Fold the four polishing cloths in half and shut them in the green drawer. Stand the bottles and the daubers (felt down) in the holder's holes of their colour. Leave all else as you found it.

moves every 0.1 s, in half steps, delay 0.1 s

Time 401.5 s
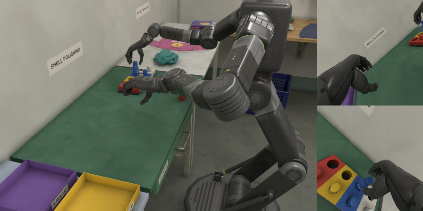C530 R463663664494600501402494517043t515518624i521576626m504576625r488577622l473579609e566622645 L475641516459587526574549453051t515486624i521420626m504421626r488420621l472418609e541592421

hold
Rt501500500
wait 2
R503484500
R504470499
R509456498500500500500
R517452492
R535460484
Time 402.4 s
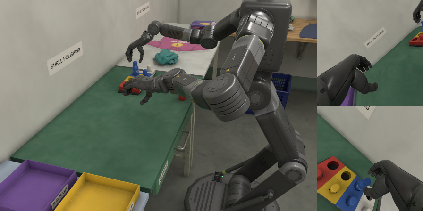C530 R464658664494600501402494517043t515518624i521576626m504576625r488577622l473579609e567622646 L475641516459587526574549453051t515486624i521420626m504421626r488420621l472418609e541591421

R555472474
R570484467
R572488466
R572496466
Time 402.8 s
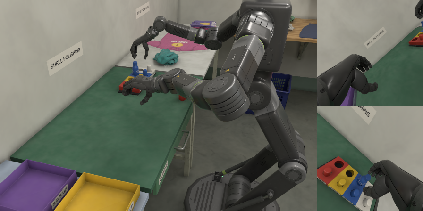C530 R474653658494600501402494517043t515518624i521576626m504576625r488577622l473579609e577627649 L475641516459587526574549453051t515486624i521420626m504421626r488420621l472418609e541592421

R571502465
R572506466
R571506465
R572506466
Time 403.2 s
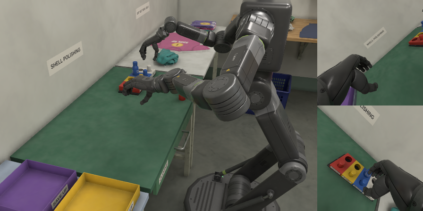C530 R488653652494600501402494517043t515518624i521576626m504576625r488577622l473579609e590632650 L475641516459587526574549453051t515486624i521420626m504421626r488420621l472418609e541591421

R571506465
R572506466e565508507
R571506465e565506507
R571506465
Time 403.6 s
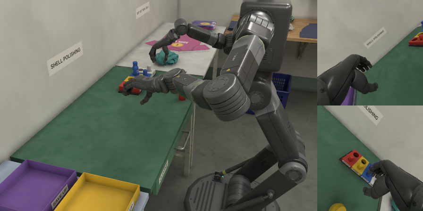C530 R501654645494600501402494517043t515518624i521576626m504576625r488577622l473579609e603634651 L475641516459587526574549453051t515486624i521420626m504421626r488420621l472418609e541592421

R569506466
R564506469
R555506474
R542504479
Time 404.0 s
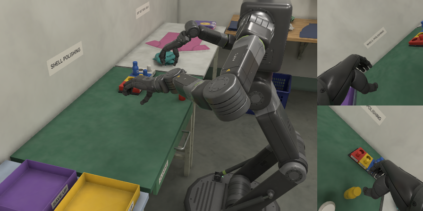C530 R514656638494600501402494517043t515518624i521576626m504576625r488577622l473579609e615634651 L475641516458587526574549453051t515486624i521420626m504421626r488420621l472418609e541592421

R529504486
R516510491
R506520498
R500526500
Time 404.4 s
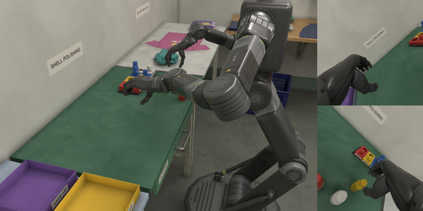C530 R520657635494600501402494517043t515518624i521576626m504576625r488577622l473579609e619635650 L475641516458587526574549453051t515486624i521420626m504421626r488420621l472418609e541592421

R498528501
R500526500
R500524500
R501520502
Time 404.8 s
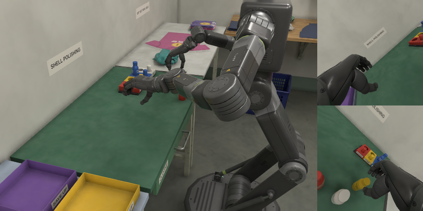C530 R520662635494600501402494517043t515518624i521576626m504576625r488577622l473579609e621636648 L475641516458587526574549453051t515486624i521420626m504421626r488420621l472418609e541592421

R500516503
R498508501
hold
hold
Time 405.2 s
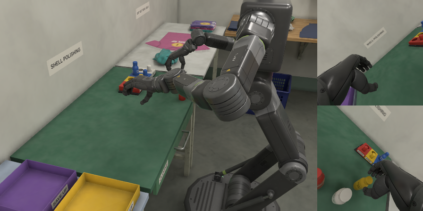C530 R520665635494600501402494517043t515518624i521576626m504576625r488577622l473579609e621636647 L475641516458587526574549453051t515486624i521420626m504421626r488420621l472418609e541592421

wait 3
R498500501
hold
R498500501
hold
hold
Rt500505500i500493499m500494500r500494500l500496500
R498498501t500511500i500487499m500489500r500488500l500490500
Rt500511500i500487500m500488500r500487500l500489500
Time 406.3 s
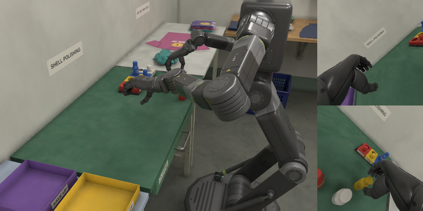C530 R519665635494600501402494517038t515520624i521573625m504573625r488574622l473577609e621636647 L475641516458587526574549453051t515486624i521420626m504421626r488420621l472418609e541592421

R498500501t500510500i500493500m500494500r500492500l500489500
Rt500503500i500495500m500494500r500494500l500495500
Rt500502499i500498499m501499499r500495500l500494500
Rt501507497i500495498m501498498
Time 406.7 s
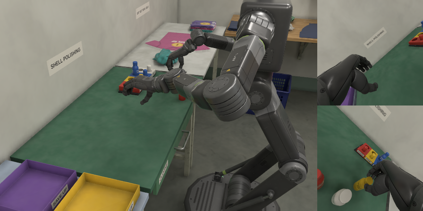C530 R519665635494600501402494517021t515527625i521564626m503564626r488562622l473565610e621636647 L475641516458587526574549453051t515486624i521420626m504421626r488420621l472418609e541592421

Rt501514496i499493497m501498498
hold
Ri499492498m500496499r500499500l500499500
Rm500495499
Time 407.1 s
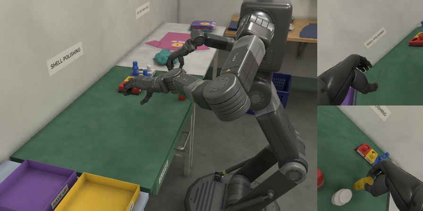C530 R519665635494600501402494517020t515529624i521564625m504564625r488559622l473562609e621636647 L475641516458587526574549453051t515486624i521420626m504421626r488420621l472418609e541592421

Rt501513497i500491498
Rt501513496
hold
hold
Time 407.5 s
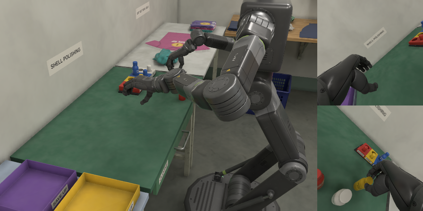C530 R519665635494600501402494517019t515529624i521563625m504564625r488559622l473561609e621636647 L475641516458587526574549453051t515486624i521420626m504421626r488420621l472418609e541592421

hold
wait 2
R498488501
R497476502
R488462504
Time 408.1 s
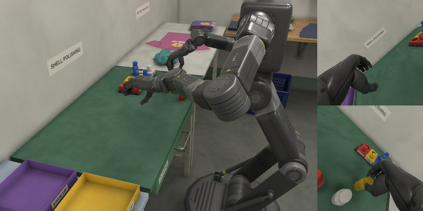C530 R519664635494600501402494517019t515529624i521563625m504564625r488559622l473561609e620636648 L475641516458587526574549453051t515486624i521420626m504421626r488420621l472418609e541592421

R478456504
R465454506
R456454508
R448458511
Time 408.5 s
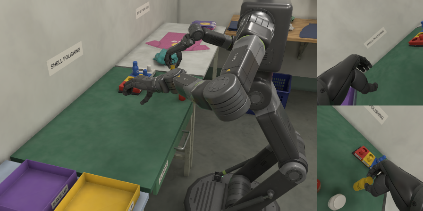C530 R514656636494600501402494517019t515529624i521563625m504564625r488559622l473561609e612635650 L475641516458587526574549453051t515486624i521420626m504421626r488420621l472418609e541592421

R446460511
R443466510498498501500
R441470511
R438474511
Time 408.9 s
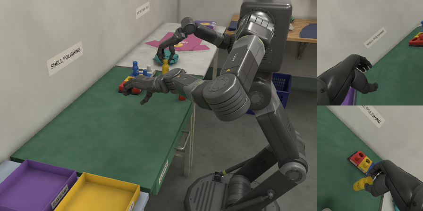C530 R504649638494600501402494517019t515529624i521563625m504564625r488559622l473561609e599634651 L475641516458587526574549453051t515486624i521420626m504421626r488420621l472418609e541592421

R438476511500498500500
R438480514
R438486514t502514496i499490497
R436490515
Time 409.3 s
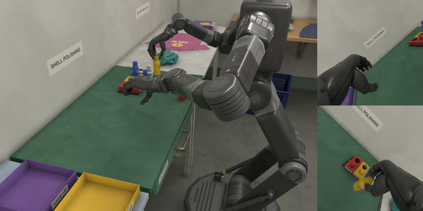C530 R492645640495600500401495516019t515529624i521563625m504564625r488559622l473561609e587631650 L475641516458587526574549453051t515486624i521420626m504421626r488420621l472418609e541592421

R435490513
R435492513
R434494515
R436498515501498502500
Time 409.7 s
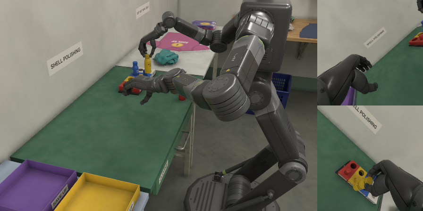C530 R479644643495600500401495516019t516529624i521563625m504564625r488559622l473561609e575627647 L475641516459587526574549453051t515486624i521420626m504421626r488420621l472418609e541592421

R436498515
R438500514
R440504513
R447518512
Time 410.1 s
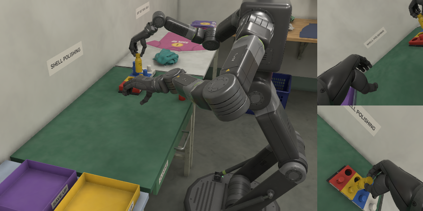C530 R466645646494600500401494515019t516529624i521563625m504564625r488559622l473561609e565623644 L475641516459587526574549453051t515486624i521420626m504421626r488420621l472418609e541592421

R457530509
R473540508
R485540504501498502500
R497536502
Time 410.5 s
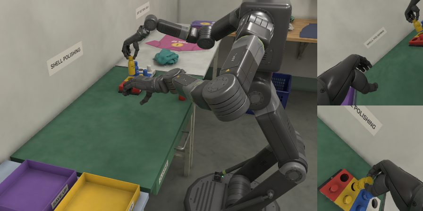C530 R458651647494600501401494515019t516529624i521563625m504564625r488559622l473561609e561621641 L474641516459587526574549453051t515486624i521420626m504421626r488420621l472418609e541592421

R503526500
R503514500
hold
hold
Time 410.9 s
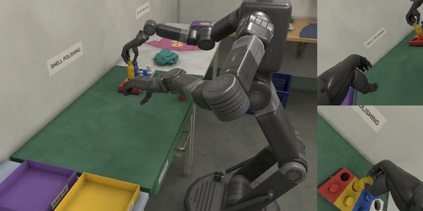C530 R457656647494600501401494514019t516529624i521563625m504564625r488559622l473561609e561622640 L475641516459587526574549453051t515486624i521420626m504421626r488420621l472418609e541592421

hold
hold
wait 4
R506496501t500513496i500490497
hold
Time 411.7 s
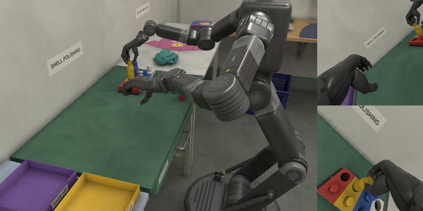C530 R457656647494600501401494514019t516529624i521563625m504564625r488559622l473561609e561622640 L474641516459587526574549453051t515486624i521420626m504421626r488420621l472418609e541592421

hold
hold
R501498502
R502500503
R502500503
